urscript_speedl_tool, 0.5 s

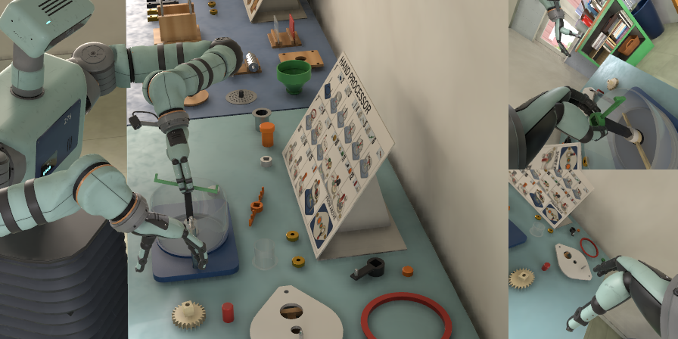R -170 852 1034, 0 100 0, 99 0 12, 81, tips 13 -10 103, 18 89 104, 3 89 105. L -179 936 1387, 15 98 -14, -24 17 95, 22, tips 12 -21 104, 20 -55 105, 5 -55 105. Base. Camera 1082, -2 55 84, 100 4 0

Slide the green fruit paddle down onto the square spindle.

speedl(in_tool([0.000, 0.000, 0.000, 0.00, 0.00, 0.00]), a=5) # right
rq_move(0) # right
set_thumb([0.000, 0.000, 0.000]) # right
set_index([0.000, 0.000, 0.000]) # right
set_middle([0.000, 0.000, 0.000]) # right
speedl(in_tool([-0.003, -0.005, 0.006, -0.22, 0.17, 0.00]), a=5) # left
rq_move(233) # left
set_thumb([0.000, -0.003, -0.001]) # left
set_index([-0.001, 0.002, 0.000]) # left
set_middle([0.000, 0.000, 0.000]) # left
set_base([0.000, 0.000, 0.000])
